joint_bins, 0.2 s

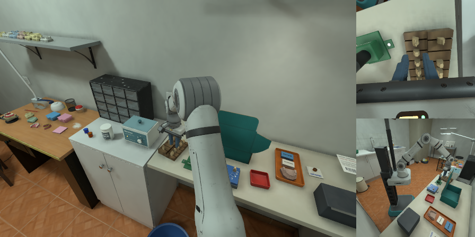R joints 6 37 91 0 53 46, 640 -64 84, -2 0 -100, 79 61 -1, 26. Torso joints 493. Base. Camera 8 122 692, 78 -26 -56, -31 -95 0

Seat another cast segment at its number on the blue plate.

128 131 129 128 124 128 61 128 128 128 128
